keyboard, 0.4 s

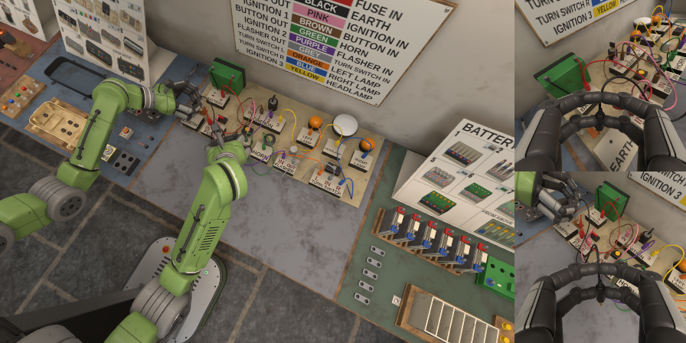R -88 638 310, -8 73 68, 95 -14 27, 0, tips 19 -8 131, 18 5 132, -18 11 130, -18 -11 130. L -196 686 494, 78 53 32, 27 18 -95, 0, tips 18 7 130, 18 -4 130, -18 -11 130, -18 11 130. Base. Camera 790, -1 94 34, 100 1 0

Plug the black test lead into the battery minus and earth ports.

R> a50 r31 w48 i9 e10 j5 thumb 0 2 -2 index 0 -3 -3 middle 0 -3 -3 ring 0 3 -3 L> d19 r10 w42 i1 q8 l14
